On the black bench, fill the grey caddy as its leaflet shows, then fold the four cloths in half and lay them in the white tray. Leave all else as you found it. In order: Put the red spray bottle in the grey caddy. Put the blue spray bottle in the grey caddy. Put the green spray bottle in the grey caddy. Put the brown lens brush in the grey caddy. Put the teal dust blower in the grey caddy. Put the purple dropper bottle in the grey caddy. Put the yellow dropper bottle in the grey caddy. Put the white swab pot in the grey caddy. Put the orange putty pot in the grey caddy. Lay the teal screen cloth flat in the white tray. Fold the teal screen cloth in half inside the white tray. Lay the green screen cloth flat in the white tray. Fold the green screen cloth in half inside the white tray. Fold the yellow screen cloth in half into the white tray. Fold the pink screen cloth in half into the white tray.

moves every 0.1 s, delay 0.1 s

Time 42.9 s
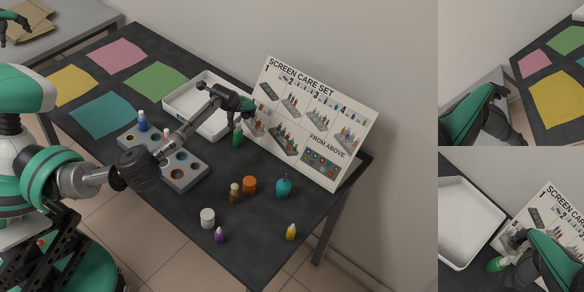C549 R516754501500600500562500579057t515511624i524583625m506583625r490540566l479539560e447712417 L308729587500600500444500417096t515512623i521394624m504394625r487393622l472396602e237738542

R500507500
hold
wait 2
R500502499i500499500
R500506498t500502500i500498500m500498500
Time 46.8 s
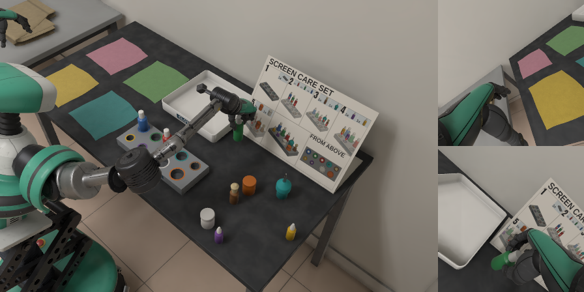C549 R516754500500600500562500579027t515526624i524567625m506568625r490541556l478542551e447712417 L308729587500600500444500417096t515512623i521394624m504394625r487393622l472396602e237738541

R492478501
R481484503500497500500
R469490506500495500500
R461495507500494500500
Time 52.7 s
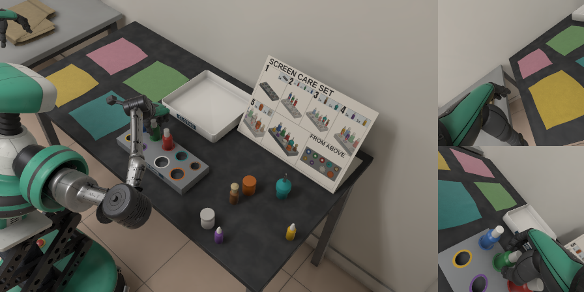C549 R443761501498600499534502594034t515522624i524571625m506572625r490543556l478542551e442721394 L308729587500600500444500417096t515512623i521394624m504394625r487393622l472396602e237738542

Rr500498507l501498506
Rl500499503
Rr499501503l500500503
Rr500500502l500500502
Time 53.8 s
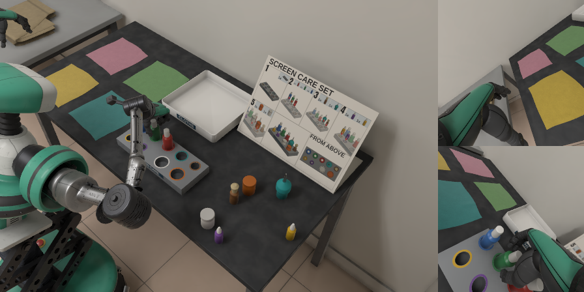C549 R443761501498600499534501594046t515516624i524577625m506577625r490540566l479540559e442721394 L308729587500600500444500417096t515512623i521394624m504394625r487393622l472396602e237738542

R499481499
R499473500
R500469499
R501468498
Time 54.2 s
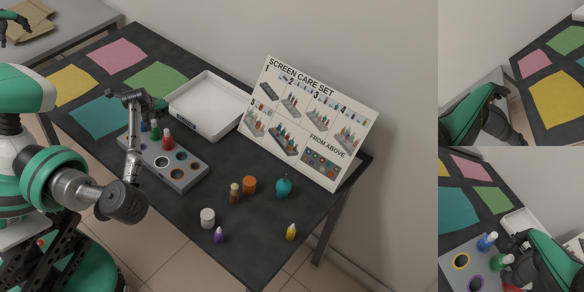C549 R443752501498600499534501594046t515516624i524577625m507577625r490540566l479539560e440718394 L308729587500600500444500417096t515512623i521394624m504394625r487393622l472396602e237738542

R508474493500499500500
R519484484500496500500
R528492475500494500500i500501500m500501500
R533497470500493500500
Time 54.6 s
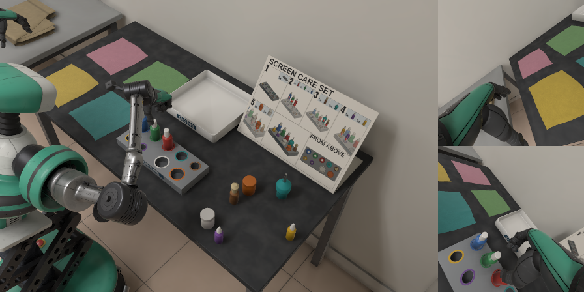C549 R448743497498600500531501595046t515516624i524577625m507577625r490540566l479539560e440718393 L308729587500600500444500417096t515512623i521394624m504394625r487393622l472396602e237738541

R534499469500493500500
R533500470499493500500e522571521
R533501470499492499500e515559523
R534502469499493499500e506537515
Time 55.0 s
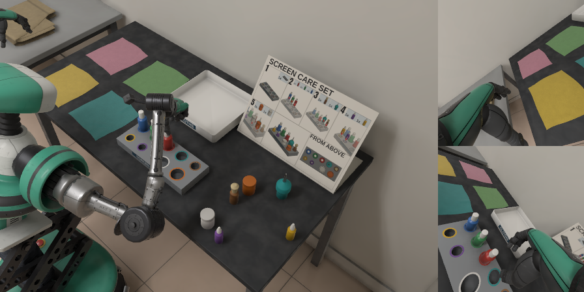C549 R462742484498600501521500598047t515516624i524578625m507578625r490540566l479539560e448745396 L308729587500600500444500417096t515512623i521394624m504394625r487393622l472396602e237738541

R534501468498493500500e502520509
R534500468498493500500e499506500
R535500468499493499500t500499500m500501500e497496493
R535500468499493499500
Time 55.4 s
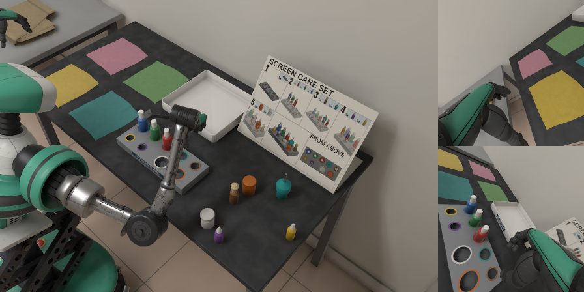C549 R475742473498600500512500599047t515516624i524578625m507578625r490540566l479539560e450756401 L308729587500600500444500417096t515512623i521394624m504394625r487393622l472396602e237738542

R534499469499493499500
R534499469499493499500
R535499469500493499500i499501500
R535499469500493499500
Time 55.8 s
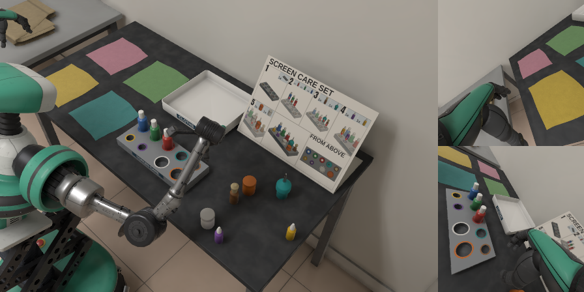C549 R492743458499600500500500600048t515515624i524578625m507579625r490540566l479539560e449753398 L308729587500600500444500417096t515512623i521394624m504394625r487393622l472396602e237738541

R534500469499492500500i500501500
R534500468500493500500
R530501472500494499500t500499500
R523506480500495498500
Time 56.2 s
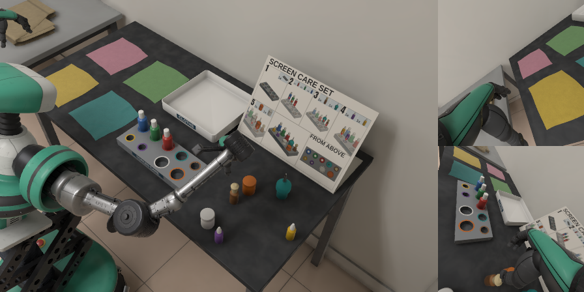C549 R507743444498600500490500600049t515515624i524579625m507579625r490540566l479539560e446735394 L308729587500600500444500417096t515512623i521394624m504394625r487393622l472396602e237738541

R515513489
R508519494
R503523498500500500500
R500524499
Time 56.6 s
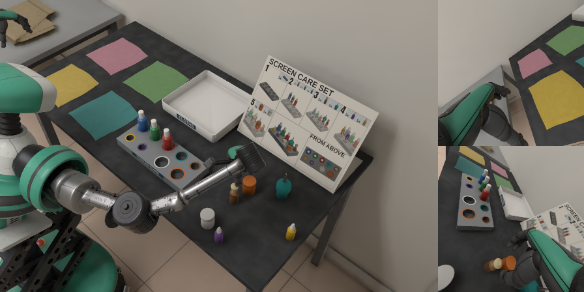C549 R512749440500600500487500599049t514514624i524579625m507579625r490540566l479539560e446731395 L308729587500600500444500417096t515512623i521394624m504394625r487393622l472396602e237738541

R500524500
R500524501
R500521501
R500516501
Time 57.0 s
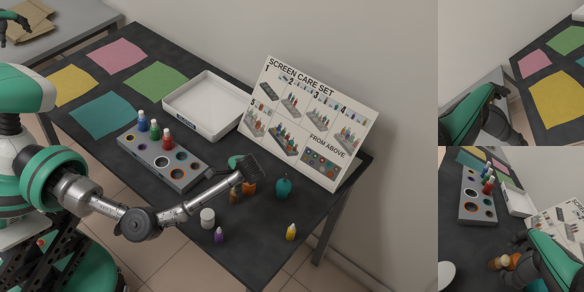C549 R512758440500600500486500599049t514514624i524579625m507579625r490540566l479539560e448746396 L308729587500600500444500417096t515512623i521394624m504394625r487393622l472396602e237738541

R499510500
hold
hold
hold
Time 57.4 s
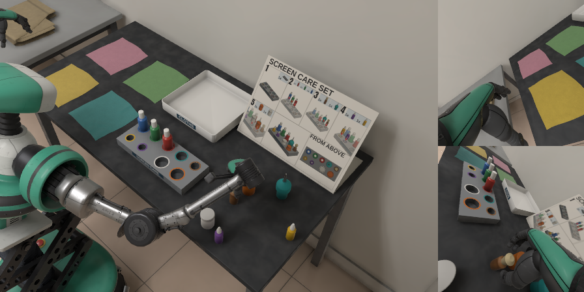C549 R512763440500600500487500599049t514514624i524579625m507579625r490540566l479539560e449753398 L308729587500600500444500417096t515512623i521394624m504394625r487393622l472396602e237738541

R500502499t501501500
R500506498t501502500i500498500m500498500
R499510497t501505500l500500499
R499512497t500502500i500498500l501500500
R499512498t500502500
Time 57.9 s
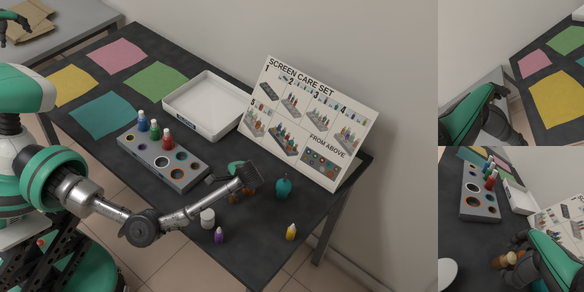C549 R512765440500600500487500599047t515516624i524578625m507578625r490540566l479539560e449756399 L308729587500600500444500417096t515512623i521394624m504394625r487393622l472396602e237738541

R499510499t500507499i499496500m499496500r500501498l500501499e498507498
R500508500t499500500i500499500m499500500r500501500l500501500e498502496
R500505500t500505500i500497500m500497500r500500499e498501497
R500502500t500498500i501500500m500499500r500500501l500499501e499500498
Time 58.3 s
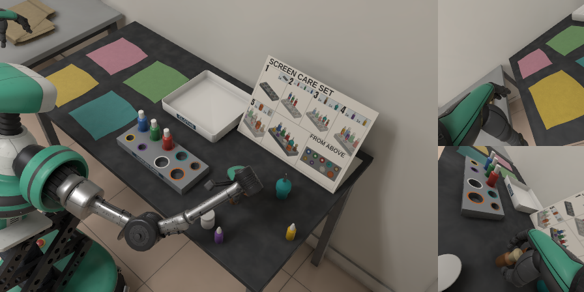C549 R512770439500600500487500599039t515521624i523575625m506575625r490540565l479539559e448759398 L308729587500600500444500417096t515512623i521394624m504394625r487393622l472396602e237738542

Rm500499500
Rr500500501
Rt500502500i500497500m500498500
Rt500504500i499495500m500496500
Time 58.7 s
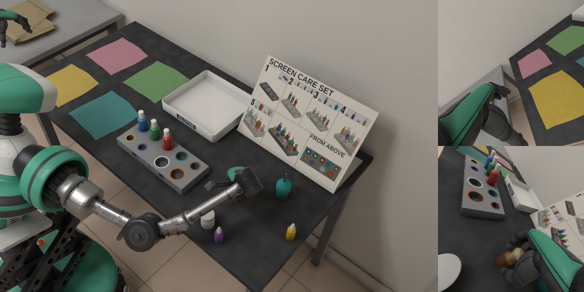C549 R512771439500600500487500599040t515520624i524574625m506574625r490540566l478539560e448759398 L308729587500600500444500417096t515512623i521394624m504394625r487393622l472396602e238738542

Rt500504500i499495500m500496500
Rt500504500i500495500m500496500
Rt500503500i500495500m500496500
Rt500503500i500495500m500496500
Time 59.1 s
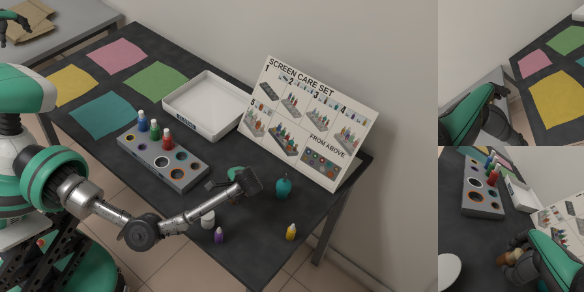C549 R512771439500600500487500599030t515524624i524569625m506570625r490540566l478539560e448759398 L308729587500600500444500417096t515512623i521394624m504394625r487393622l472396602e238738542

Rt500503500i500495500m500496500
Rt500504500i500495500m500496500
Rt500499500i500499500m500496500
Ri500500499m500495500
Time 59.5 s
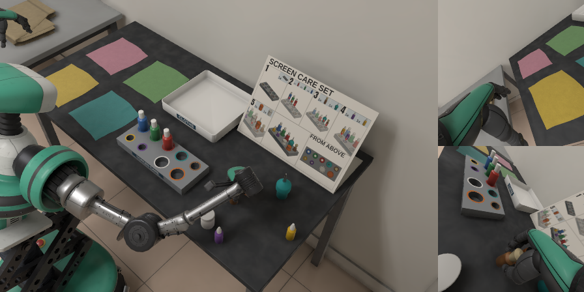C549 R512771439500600500487500599023t515526625i524564626m506565625r490540566l478539560e448759398 L308729587500600500444500417096t515512623i521394624m504394625r487393622l472396602e238738542

Rt500506499i499496499m500499499r500500499
Rt501513497i499493498m500498498r500500497l501501498
Rt500511498i499495499m500500499
Rt501510498i499494499m500497499r500500497l501500497
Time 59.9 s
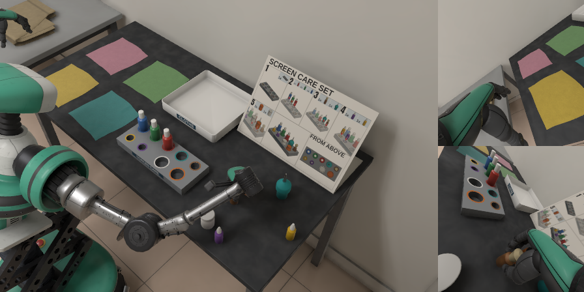C549 R512771439500600500487500599021t515527624i524563626m506564625r490540564l479539559e448759398 L308729587500600500444500417096t515512623i521394624m504394625r487393622l472396602e238738542

Rt501510498i499493498r500500497l501500497
Rm500496499r500500497
Rr500500497l500500498
R500499500t502511497r500500497l500500498
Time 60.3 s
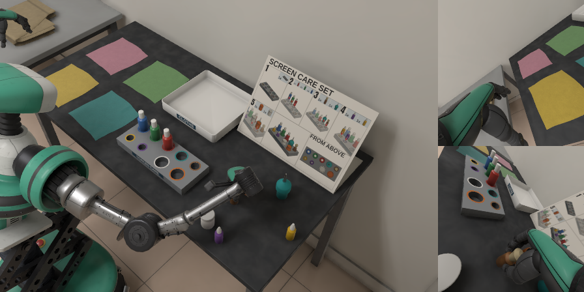C549 R512771439500600500487500599021t515527624i524563626m506564625r490540561l479539555e448759398 L308729587500600500444500417096t515512623i521394624m504394625r487393622l472396602e238738542

R500494500m500496498l500500498
R499488500t502512497i499493498r500501497l500501498
R499480499l500501498
R499475499
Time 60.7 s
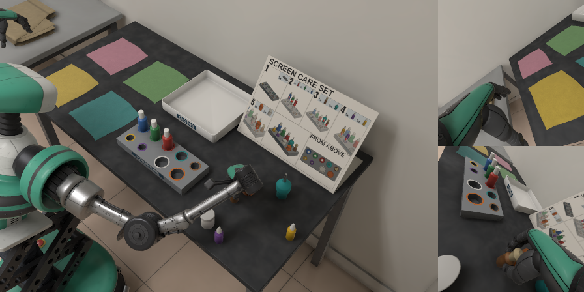C549 R512768439500600500487500599021t515527624i524563626m506564625r491541558l479540553e448757397 L308729587500600500444500417096t515512623i521394624m504394625r487393622l472396602e238738542

R500472499r499501499l500501499
R499473500
R497475502
R493480506500502500500i498492498r500502499l500501499
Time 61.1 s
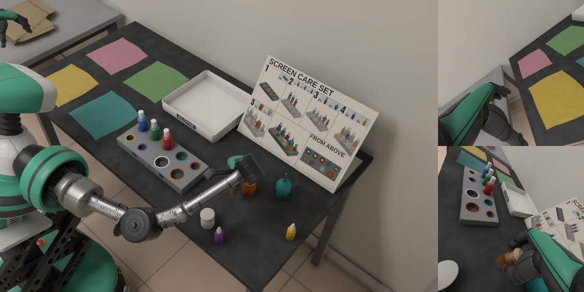C549 R511756439500600500486500599021t515527624i524563626m506564625r490542556l478541551e448746396 L308729587500600500444500417096t515512623i521394624m504394625r487393622l472396602e238738542

R488487512500508500500
R483493517500513500500
R479497520500515499500t502512497
R477498520500516499500t502514496i499491497m500495498e498532504
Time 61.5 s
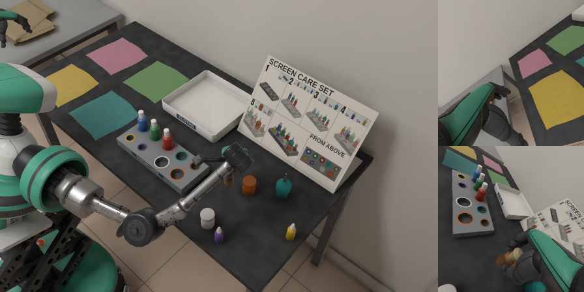C549 R506751445500600500499500600021t515527624i524563626m506564625r490543556l478542551e448751397 L308729587500600500444500417096t515512623i521394624m504394625r487393622l472396602e238738542

R476499521501516500500e494521496
R476500521501516501500e494516496
R476500522500516501500
R476500522500515500500
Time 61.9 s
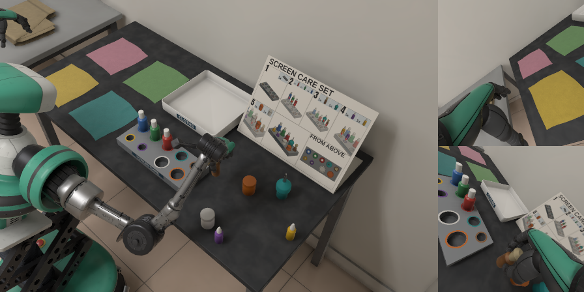C549 R496751453500600500523500597021t515528624i524563626m506563625r490543556l478542551e447762397 L308729587500600500444500417096t515512623i521394624m504394625r487393622l472396602e237738541

R476500522500515500500
R476500522501515500500
R477500521501515500500
R478502520500515500500
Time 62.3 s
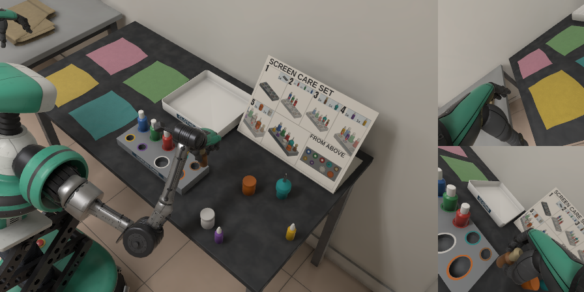C549 R485751463501600500544500590021t515528624i524563626m506563625r490543556l478542551e446766398 L308729587500600500444500417096t515512623i521394624m504394625r487393622l472396602e237738541

R483505516500512501500
R489510510501508501500
R494515505
R498517502
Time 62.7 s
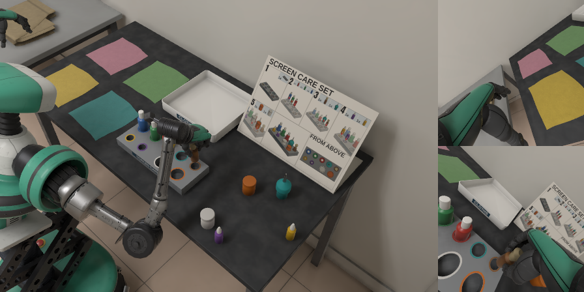C549 R479754469500600500558500582021t515528624i524563626m506563625r490543556l478542551e445768398 L308729587500600500444500417096t515512623i521394624m504394625r487393622l472396602e237738541

R500514501e495509497
R500511500t503514497i498490497e496504495
hold
hold
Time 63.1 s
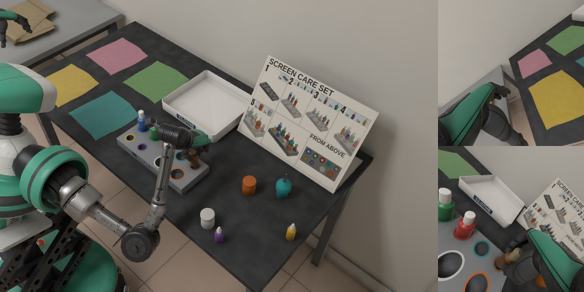C549 R479760469500600500558500582021t515527624i524563626m506563625r490543556l478542551e443772397 L308729587500600500444500417096t515512623i521394624m504394625r487393622l472396602e237738542

hold
R500501499
R501502499500500502500
R502502498500500503500
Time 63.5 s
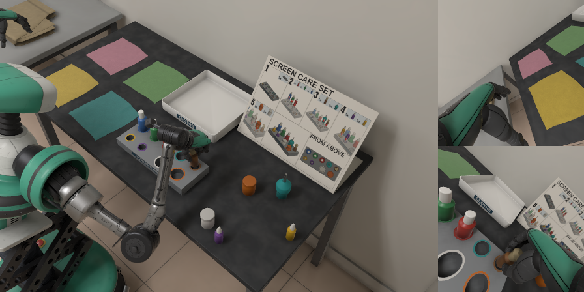C549 R479760469499600501557500582021t516527624i524563626m506563625r490543556l478542551e443773397 L308729587500600500444500417096t515512623i521394624m504394625r487393622l472396602e238738542

R503501498500500504500
R503501498
R502501499501500502500
R501501499t502514496m500496499
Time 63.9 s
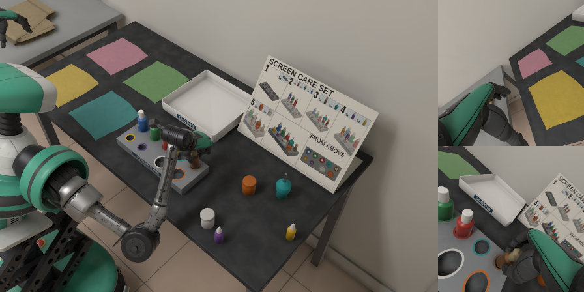C549 R480761468495600501557502582021t516527624i524563626m506563625r490543556l478542551e443772397 L308729587500600500444500417096t515512623i521394624m504394625r487393622l472396602e238738542

R500500500500500501500
hold
hold
R500500499
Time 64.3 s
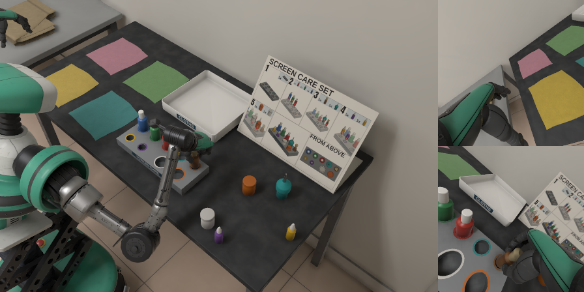C549 R480761468493600501557503582021t516528624i524563626m506563625r490543556l478542551e443773397 L308729587500600500444500417096t515512623i521394624m504394625r487393622l472396602e238738542

hold
R500501500
R500503500
R500504500
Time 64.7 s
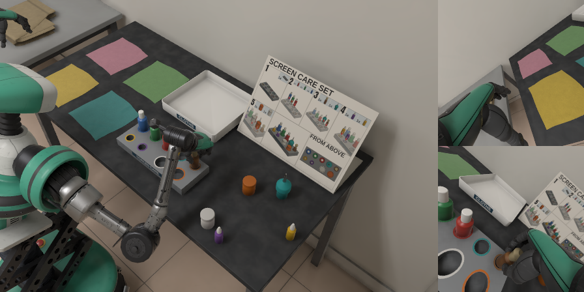C549 R480762468494600501557503582021t516528624i524563626m506563625r490543556l478542551e443773397 L308729587500600500444500417096t515512623i521394624m504394625r487393622l472396602e238738542

R500505500
R500506500
R500506500
R500506500
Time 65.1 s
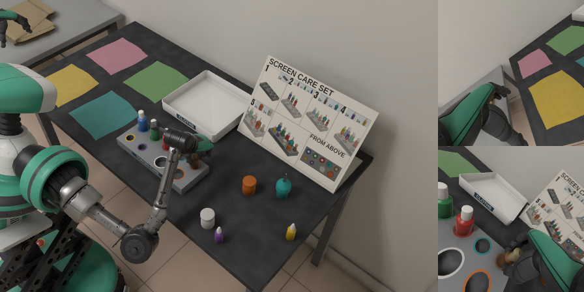C549 R480764468493600501557503582021t516528624i524563626m506563625r490543556l478542551e442775397 L308729587500600500444500417096t515512623i521394624m504394625r487393622l472396602e238738542

R500506500
R499506500
R499505500
R500504500
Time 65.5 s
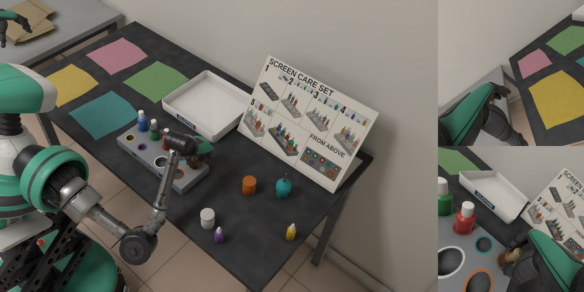C549 R480767468494600501557503582021t516528624i524563626m506563625r490543556l478542551e441777397 L308729587500600500444500417096t515512623i521394624m504394625r487393622l472396602e238738542

hold
hold
Rt501510497i499492497m500497499
Rt500504499i500497499m500499499
Rt500499500i500501500m500501500
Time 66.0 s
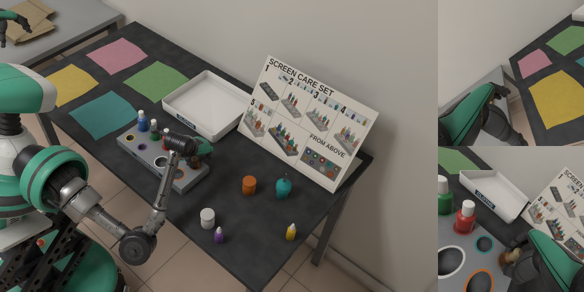C549 R480768468494600501557503582021t516527624i524563626m506563625r490543556l478542551e441778397 L308729587500600500444500417096t515512623i521394624m504394625r487393622l472396602e238738542

Rt500499500i500502500m500502500
Rt500499500i499502500m500502500
Rt500498500i500503500m500503500
Rt500495500i500507500m500506500r500499501l500499501
Rt500491500i500511500m500510500r500499502
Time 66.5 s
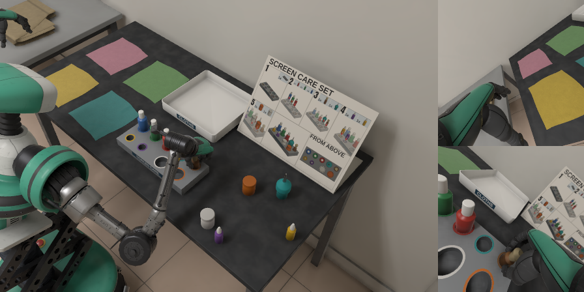C549 R480768468494600501557503582026t515525624i524566626m506566625r490543556l478542551e440778397 L308729587500600500444500417096t515512623i521394624m504394625r487393622l472396602e238738542

Rt500494500r500498506l501498505
Rr500499504l501499504
Rr500499506l501499506
Rr500499505
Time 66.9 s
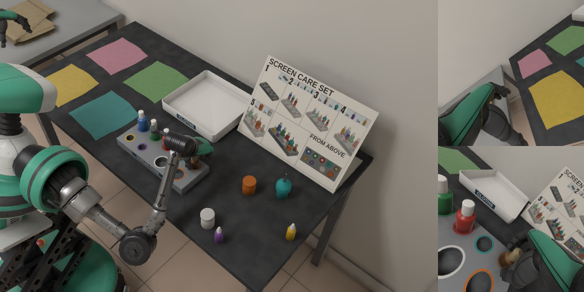C549 R480768468494600501557503582043t515518624i524576626m507576625r490541560l478540555e440778397 L308729587500600500444500417096t515512623i521394624m504394625r487393622l472396602e238738542

Rl501499503
Rl500500502
Rr500500501l500500501
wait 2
R500493499
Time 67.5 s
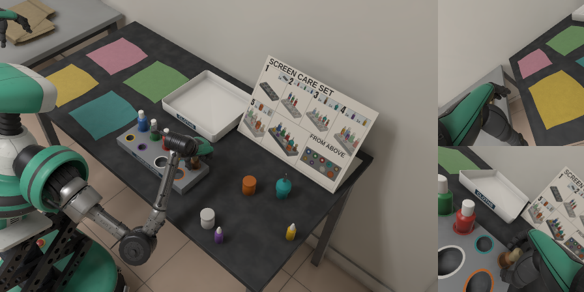C549 R480768468494600501557503582044t515517624i524577626m507576625r490540566l479539559e440778397 L308729587500600500444500417096t515512623i521394624m504394625r487393622l472396602e238738542

R500485499
R499476499
R499470500
R500467500
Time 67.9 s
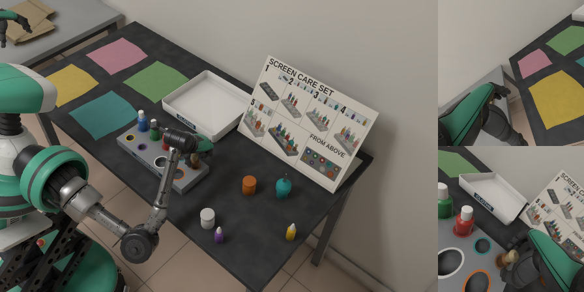C549 R480762468494600501557503582044t515517624i524577626m507576625r490540566l479539559e443774397 L308729587500600500444500417096t515512623i521394624m504394625r487393622l472396602e238738542

R500467499
R503470498500501500500
R508474497500502500500t500498500i500502500m500503501
R521483493500506499500
